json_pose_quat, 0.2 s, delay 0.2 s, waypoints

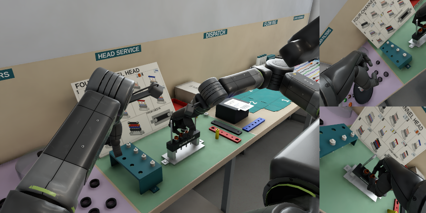R 503 -33 927, 1 0 -100, 98 18 1, 6, tips 18 31 107, 18 60 108, 7 45 63, -10 43 56, -22 42 51. L 437 273 1051, 0 0 -100, -99 17 0, 12, tips 18 -28 107, 17 -66 108, 7 -43 74, -10 -40 66, -22 -39 59. Base. Camera -10 476 1390, 70 -57 -43, -64 -77 -4
{"right": {"position": [0.503, -0.033, 0.927], "rotation": [0.004, 0.642, 0.767, 0.005], "gripper": 0.006, "thumb": [0.018, 0.031, 0.107], "index": [0.018, 0.060, 0.108], "middle": [0.007, 0.045, 0.063], "ring": [-0.010, 0.043, 0.056], "little": [-0.022, 0.042, 0.051]}, "left": {"position": [0.437, 0.273, 1.051], "rotation": [0.001, 0.645, -0.764, 0.002], "gripper": 0.012, "thumb": [0.018, -0.028, 0.107], "index": [0.017, -0.066, 0.108], "middle": [0.007, -0.043, 0.074], "ring": [-0.010, -0.040, 0.066], "little": [-0.022, -0.039, 0.059]}, "base": [0.000, 0.000, 0.000]}

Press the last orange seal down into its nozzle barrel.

{"right": {"position": [0.503, -0.033, 0.939], "rotation": [0.004, 0.642, 0.767, 0.006], "gripper": 0.011, "thumb": [0.018, 0.027, 0.108], "index": [0.017, 0.066, 0.108], "middle": [0.007, 0.043, 0.070], "ring": [-0.010, 0.040, 0.063], "little": [-0.021, 0.039, 0.057]}, "left": {"rotation": [0.001, 0.645, -0.764, 0.003], "thumb": [0.018, -0.028, 0.106], "middle": [0.007, -0.044, 0.073], "ring": [-0.010, -0.040, 0.065]}}
